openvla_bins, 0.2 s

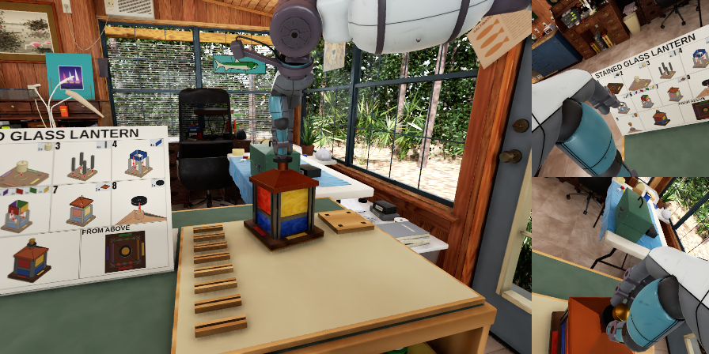R 38 -64 613, 2 97 25, 5 -25 97, 21, tips 23 37 153, 34 79 154, 8 78 153. L -365 -101 242, 0 97 26, 57 21 -79, 119, tips 22 14 152, 30 -130 154, 6 -130 154. Base. Camera 311, 0 -97 -26

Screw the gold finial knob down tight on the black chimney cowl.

128 127 127 128 66 112 85 127 122 128 128 133 128 128 134 128 128 128 128 128 128 128 255 128 128 128 128 128 128 128 128 128 128 128 128
